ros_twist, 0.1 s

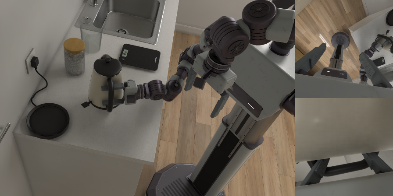R 451 -397 172, 91 -41 -8, -7 4 -100, 85. L 380 -5 521, 0 0 -100, 0 -100 0, 104. Camera 926 300 1163, -48 -45 -75, -80 59 16

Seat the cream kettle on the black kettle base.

right_twist: {linear: {x: 0.107, y: 0.013, z: -0.003}, angular: {x: -0.02, y: -0.07, z: 0.59}}
right_gripper: {position: 0.104}
left_twist: {linear: {x: 0.000, y: 0.000, z: 0.000}, angular: {x: 0.00, y: 0.00, z: 0.00}}
left_gripper: {position: 0.104}
